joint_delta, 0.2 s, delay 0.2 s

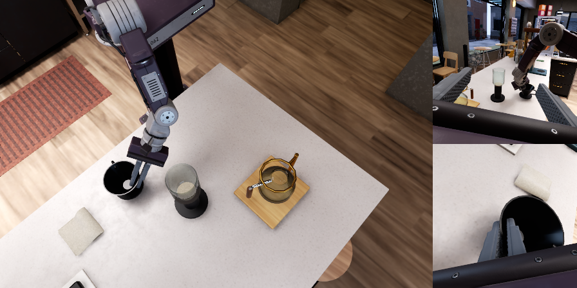R joints 16 57 100 95 -41 105, 453 -475 963, 6 -70 -71, -72 -53 45, 10. L joints 41 15 131 71 97 22, 364 125 1297, 37 -93 -7, -92 -36 -17, 110. Torso joints 772. Camera 877 -487 1849, -34 29 -90, 70 71 -4

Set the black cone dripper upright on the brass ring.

R388426555555478477490 L499500500500499500500
